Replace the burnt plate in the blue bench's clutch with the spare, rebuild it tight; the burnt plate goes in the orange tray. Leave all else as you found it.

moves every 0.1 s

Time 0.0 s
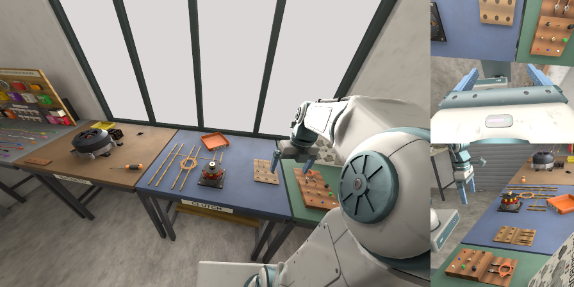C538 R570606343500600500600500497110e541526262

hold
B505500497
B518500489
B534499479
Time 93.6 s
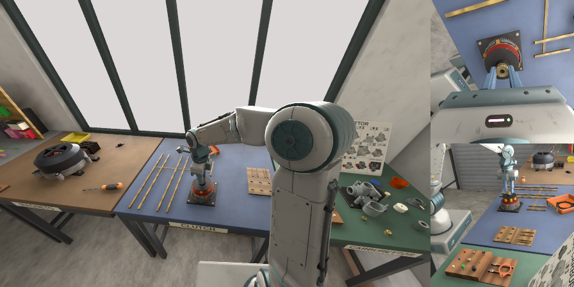C538 R485633355500600500534500594026e535533294

R500500501501555500500
R500500501501555500500
R500500501501555500500
R500500501501555500500
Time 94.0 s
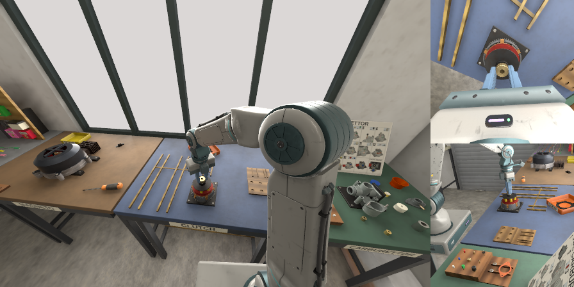C538 R485634355500600500592500538026e532533292

R500500501501555500500
R500500501500555500500
R500500501500555500500
R500500501501555500500
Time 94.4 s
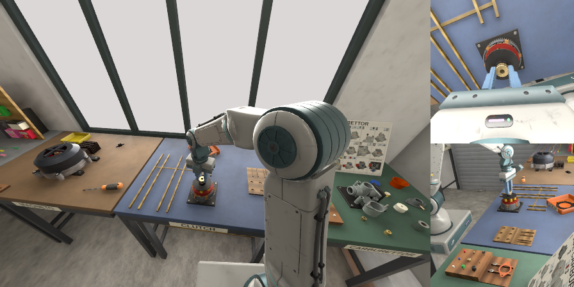C538 R485634355500600500594500467026e529532290

R501500501500555500500
R501500501500555500500
R501500501500555499500
R501500501500555499500
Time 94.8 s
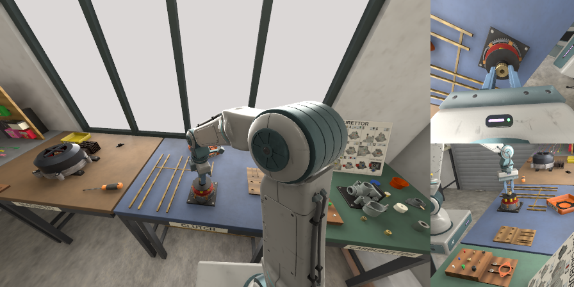C538 R485634355500600500530500404026e527532289

R501500500500555500500
R501500500500554500500
R501500500500547500500
R501500500500538500500
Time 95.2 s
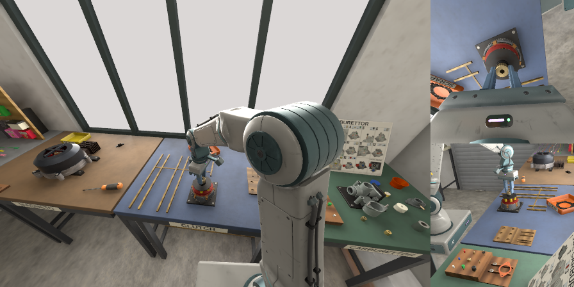C538 R485634355500600500454500411026e525532288

R501500500500522500500
R501500500500508500500
hold
hold
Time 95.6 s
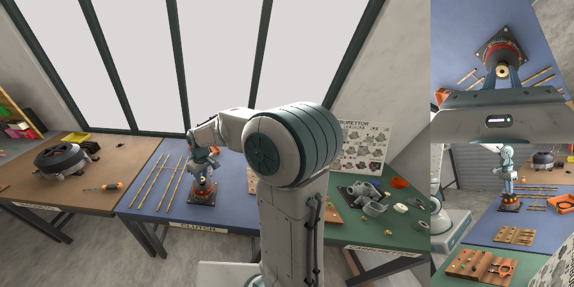C538 R485634355500600500437500423026e524532287

R501499500500484500511
R501499500500467500500
R500499500500455500500
R500500499500448500500e507501505
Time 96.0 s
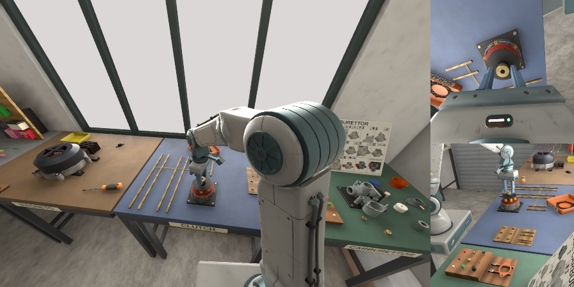C538 R485633355500600500474500404037e525532288

R500500500500446500500
R501500500500445500500
R499500500500445500500
R500500500500445499500
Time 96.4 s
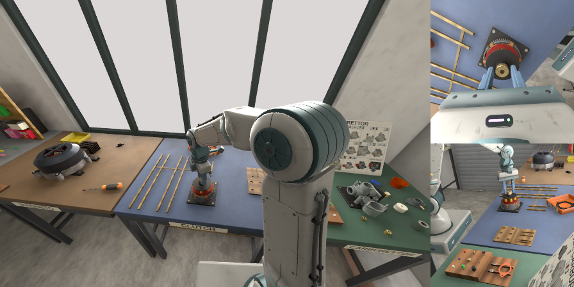C538 R485633355500600500553500415037e528532289

R500500500500445500500
R500500500500445500500
R501500500500445500500
R500500500500445500500
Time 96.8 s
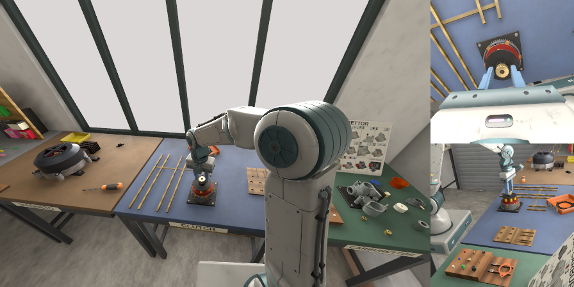C538 R485633355500600500596500472037e530532291

R500500500500445499500
R500500500500445499500
R500500500499445500500e509502507
R501500500499445500500
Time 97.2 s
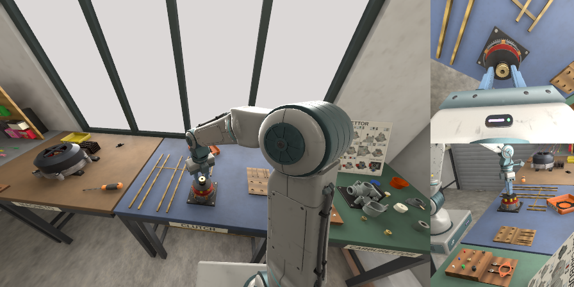C538 R485633355500600500580500560037e533533293

R501500500500445500500
R499500499500445500500
R500500500500445500500
R501500501500445500500
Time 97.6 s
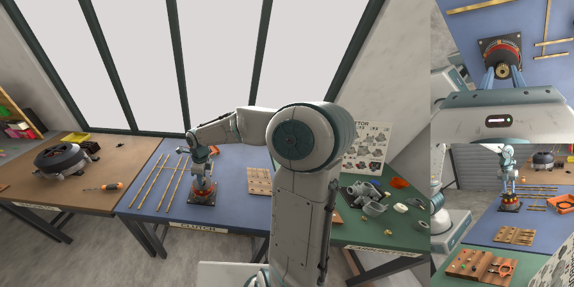C538 R485633355500600500509500600037e536533295

R500500500500446500500
R500500500500446499500e512504509
R500500500500445499500
R501500500499445500500
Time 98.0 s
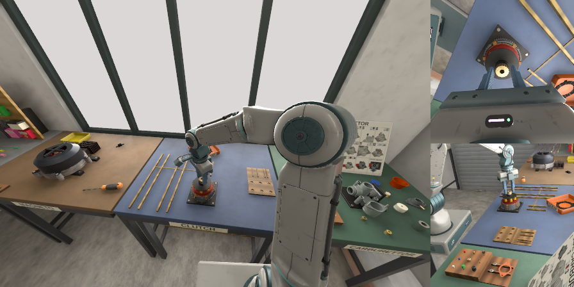C538 R485633355500600500441500581037e541535298

R500500499499445500500
R500500500500446500500
R500500500500453500500
R500500500500462500500
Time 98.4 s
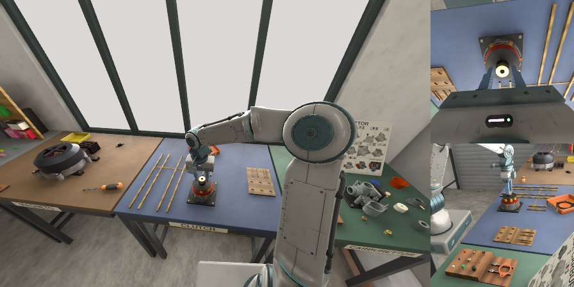C538 R485633355500600500400500505037e546537303

R500500500500478500500
R500500500
hold
hold
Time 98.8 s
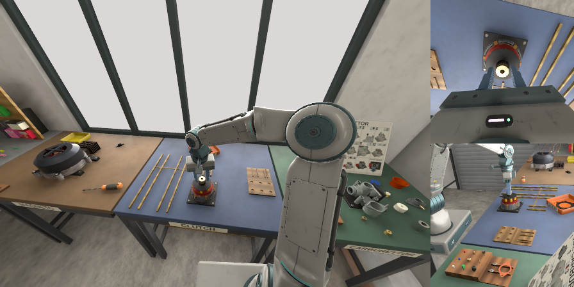C538 R485633355500600500401500486037e548538304

R500500500500515500484
R500500500500532500500
R500500500500545500500
R500500500500551500500
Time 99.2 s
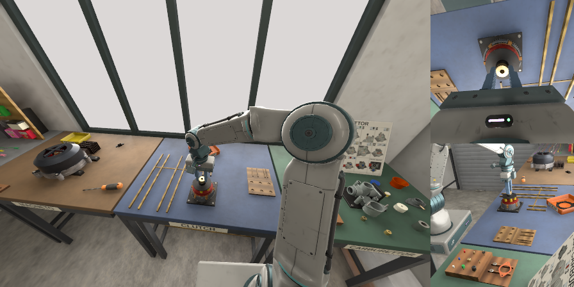C538 R485633355500600500404500527026e544537301

R500500500501554500494
R500500500501555500500
R500500500501555500500
R500500500501555500500
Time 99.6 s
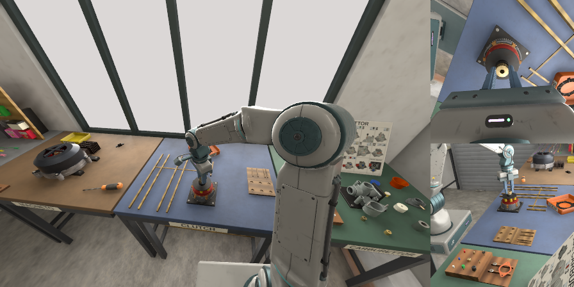C538 R485633355500600500445500584026e538534297

R500500500501555500500
R500500500501555500500
R500500500501555500500
R500500500501552500500
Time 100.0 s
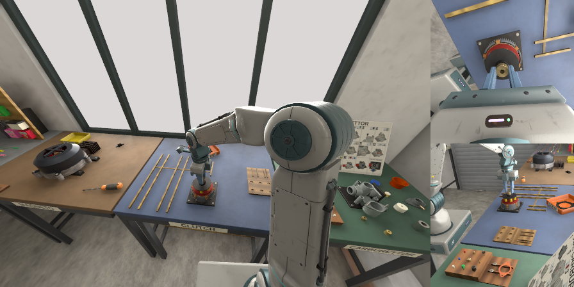C538 R485634355500600499525501597026e534533294

R500500500501540500500
R500500500501526500500
R500500501501519500500
R500500501501518500500
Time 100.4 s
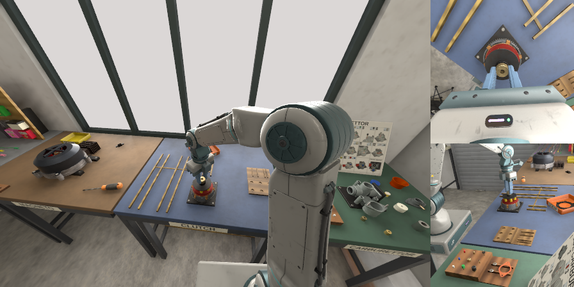C538 R485634355500600500573500568026e533533293

R500500501500518500500
R500500501500521500500
R500500500501533500500
R500500500501547500500
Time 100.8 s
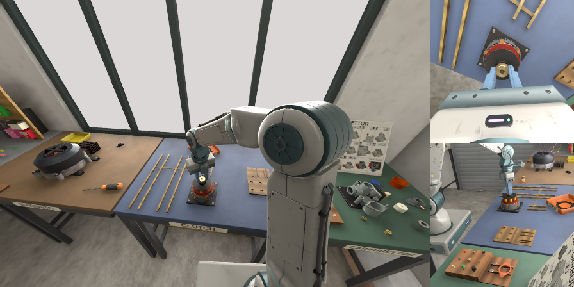C538 R485634355500600500590500544026e531533292

R500500501500554500500
R500500501500555500500
R500500501500555500500
R500500501500552500500
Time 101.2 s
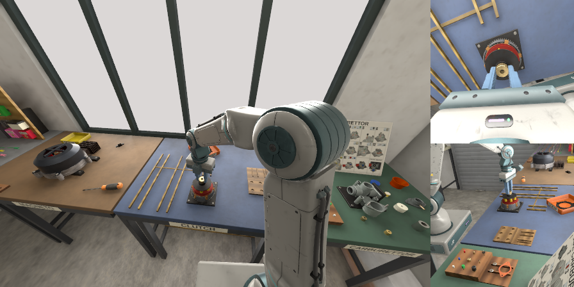C538 R485634355500600500590500457026e529532290

R500500500500539500500
R500500500500526500500
R501500500500520500500
R501500500500518500500
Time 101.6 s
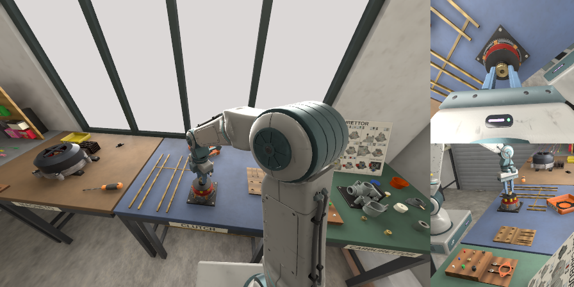C538 R485634355500600500564500423026e528532289

R501500500500518500500
R501500500500521500500
R501500500500533500500
R501500500500547500500
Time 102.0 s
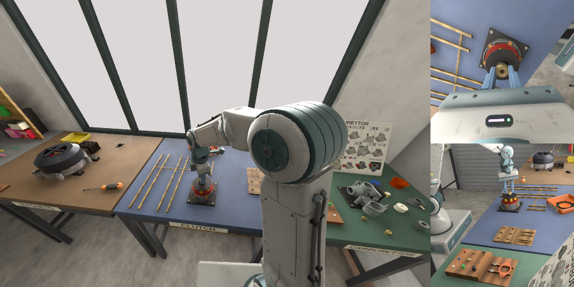C538 R485634355500600500536500407026e527532289

R501500500500554500500
R501500500500554500500
R501500500500547500500
R501500500500538500500
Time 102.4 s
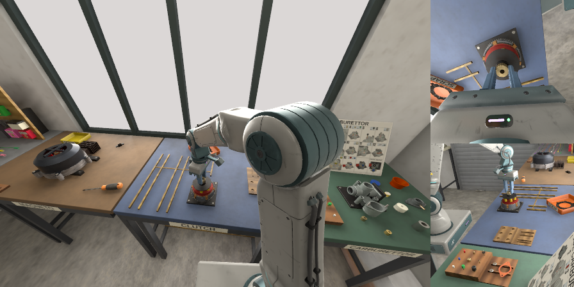C538 R485634355500600500454500411026e525532288

R501500500500522500500
hold
hold
R501500500500485500511
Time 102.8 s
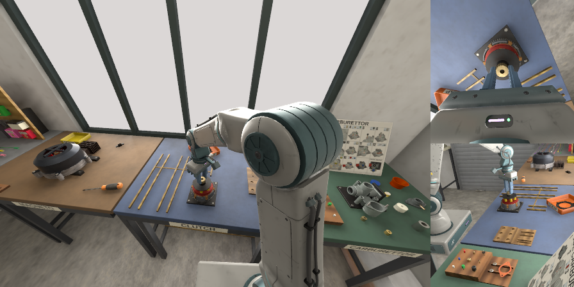C538 R485634355500600500437500422026e524532287

R501499500500468500500
R500499500500455500500
R499500500500448500500
R500501500500445500500e507500506
